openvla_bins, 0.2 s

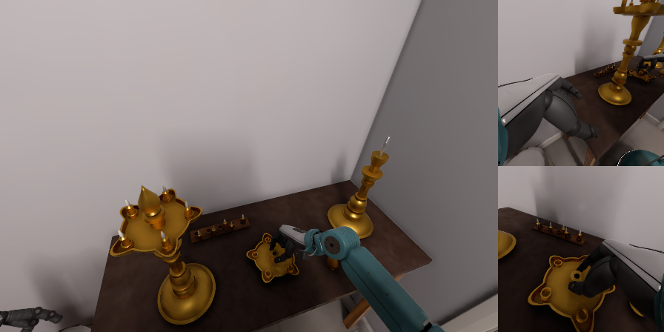R 80 268 649, -47 78 41, -31 -58 75, 14, tips 15 26 124, 15 63 126, 7 45 63. L -392 333 389, 67 57 48, 5 61 -79, 48, tips 15 -4 125, 15 -90 126, 6 -44 74. Base. Head -18 38. Camera 651, 0 -79 -62

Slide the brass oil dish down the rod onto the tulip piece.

133 109 116 128 127 127 0 128 132 127 129 125 126 128 128 128 128 128 128 128 128 128 127 128 128 128 128 128 128 128 128 128 128 128 128 128 128
